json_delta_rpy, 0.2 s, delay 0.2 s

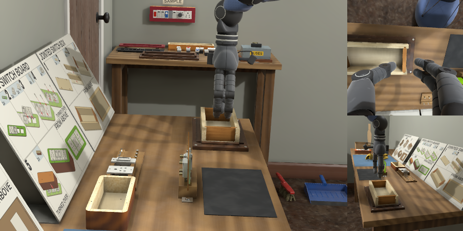R 515 -408 110, 1 7 -100, -10 99 7, 44, tips 0 -34 177, 15 33 178, -15 32 178. Base. Camera 429 1156 503, 14 -96 -26, -99 -15 3

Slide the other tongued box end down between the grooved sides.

{"arm": {"position": {"x": -0.2, "y": -0.1, "z": 17.7}}}
